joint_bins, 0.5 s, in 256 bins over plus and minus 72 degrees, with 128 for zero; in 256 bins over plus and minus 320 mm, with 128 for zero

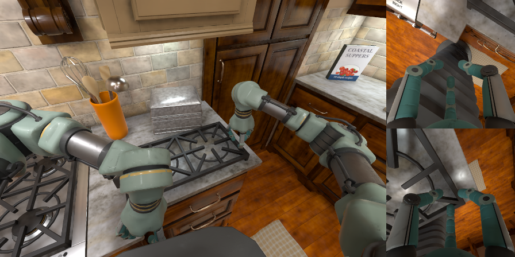R joints 67 46 -62 91 116 -131 -134, 533 -339 80, 1 -11 -99, -76 -64 7, 34, tips 0 -25 146, 22 13 147, -21 12 147. L joints 93 11 -95 137 -121 115 65, 265 62 129, -3 21 -98, 93 -36 -11, 35, tips 0 26 147, 22 -12 147, -22 -13 147. Torso joints 457. Base. Head -14 41. Camera 108 -24 585, 72 -18 -66, -25 -97 0

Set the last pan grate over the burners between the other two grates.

129 117 133 105 116 132 112 61 128 128 128 128 128 128 128 128 128 130 119 116 80 129 121 93 64 128 128 128 128 128 128 128 128 128 129 128 128 128 128 128
